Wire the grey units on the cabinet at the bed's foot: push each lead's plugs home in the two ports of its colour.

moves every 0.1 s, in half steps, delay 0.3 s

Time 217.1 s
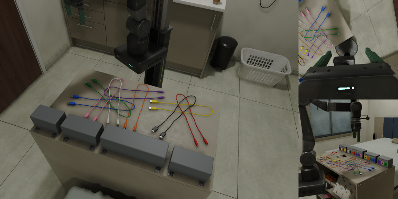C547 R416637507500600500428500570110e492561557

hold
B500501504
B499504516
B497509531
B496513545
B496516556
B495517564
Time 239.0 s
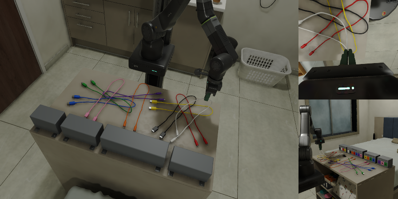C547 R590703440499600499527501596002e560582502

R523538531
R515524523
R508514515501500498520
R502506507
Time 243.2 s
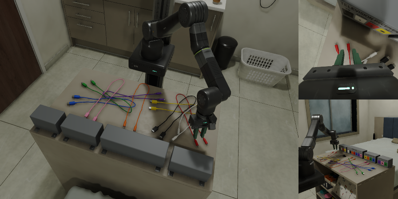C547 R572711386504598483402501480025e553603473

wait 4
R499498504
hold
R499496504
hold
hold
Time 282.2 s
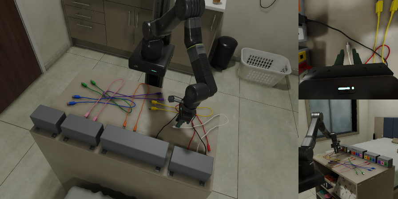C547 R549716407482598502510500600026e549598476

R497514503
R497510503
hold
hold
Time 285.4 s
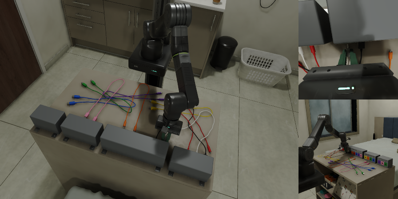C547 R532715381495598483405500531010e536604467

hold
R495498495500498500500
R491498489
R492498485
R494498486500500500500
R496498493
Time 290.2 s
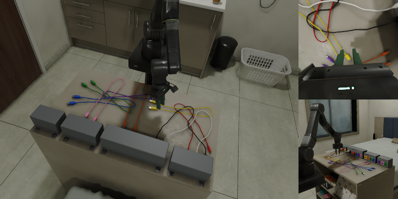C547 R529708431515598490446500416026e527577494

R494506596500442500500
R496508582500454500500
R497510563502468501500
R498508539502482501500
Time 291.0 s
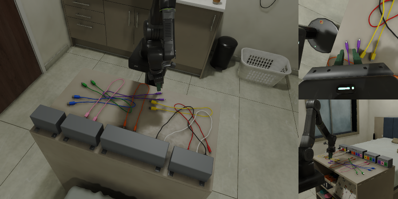C547 R527710464517598503520500402026e526571506

hold
hold
hold
hold
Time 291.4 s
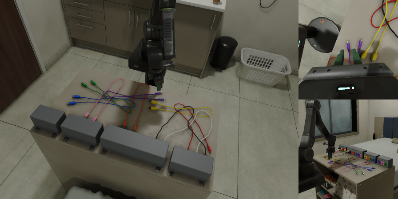C547 R527710465517598503521500402026e526571507

R500500500
hold
hold
R499500502
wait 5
R503518503500496500500
R508536502500492500500
R508538502
R505532504
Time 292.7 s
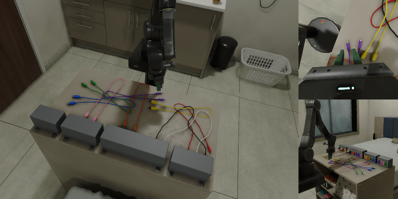C547 R527711465517598503521500402026e526571506

R503526503
R503520503
R501516502
R501512502
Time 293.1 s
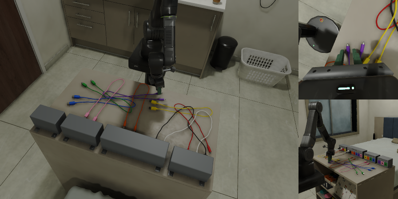C547 R529719465517598504524500403026e528575498

hold
hold
R499498502500500500474
hold
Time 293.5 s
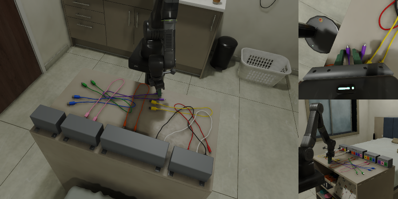C547 R529723466517598504524500403026e529577495

hold
hold
hold
hold
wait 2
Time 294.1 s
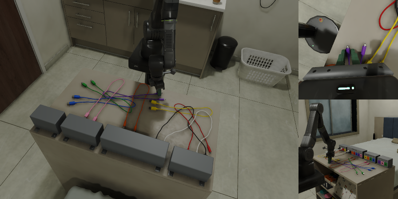C547 R529723466517598504524500403011e529577494

R496472499500504500500
R487448496500510500500
R461448489500520500500
R434462478500532500500
R410482465500546500500
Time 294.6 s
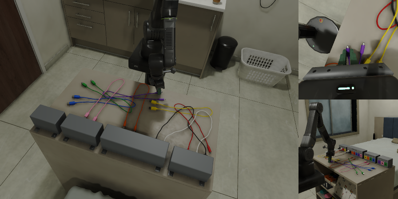C547 R529718465517598504522500402010e529576497

R395496459500556500500
R391502458500564500500
R393502460499566502500
R398502464499568502500
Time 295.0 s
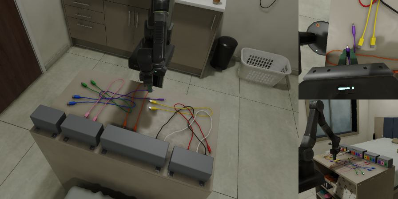C547 R513712459518598499493500400010e520572502

R404500465499568502500
R406500464499568502500
R406502464500568500500
R406500464500566500500
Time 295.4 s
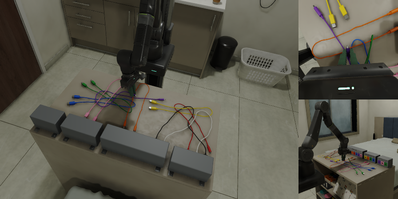C547 R489712450515598491445501417010e507575498

R404500465501566502500
R402500465501568502500
R399500462499568502500
R393500460499564502500
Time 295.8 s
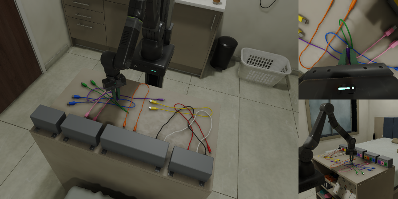C547 R468713442509598485411501455010e498579495

R389500459500560500500
R389500459498552499500
R389502459499542502500
R395502459499526502500
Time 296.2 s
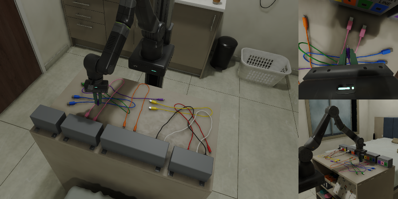C547 R444713433500599484400501504010e488585490

R405502461
R426504469
R448506477
R471504486
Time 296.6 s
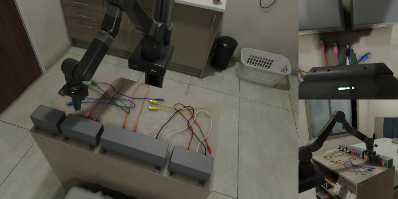C547 R420714423496599484405501530010e476596484

R488502492
R497500497
hold
hold
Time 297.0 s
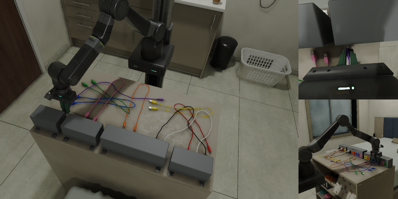C547 R409715418495599484405501530010e469604480

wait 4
R506498502
hold
hold
R501496502
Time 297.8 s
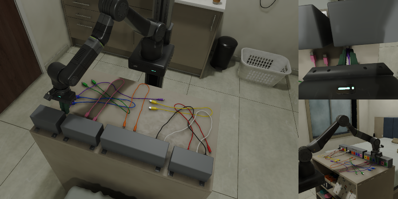C547 R409715418495599484405500530010e468605480

hold
hold
hold
hold
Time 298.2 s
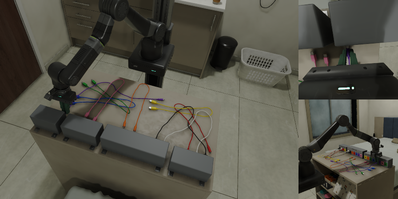C547 R410715418495599484405500530010e469605480

hold
R499498496
R497498489
R495500486
R497498487
hold
R500498494
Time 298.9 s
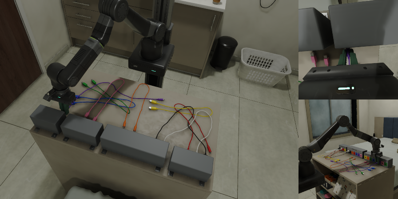C547 R409715417495599484405500530010e468605479

hold
hold
R495498480
R492498469
R492500469
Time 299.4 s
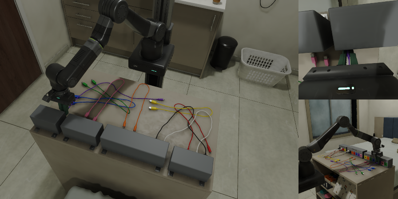C547 R409715416496599485405501530010e468607478

hold
hold
hold
R500500494
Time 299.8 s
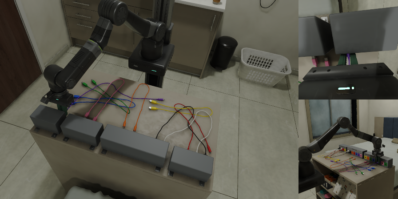C547 R408715414496599486405501530010e467609477

R503500503
R502500501
R500500494
R500500492
hold
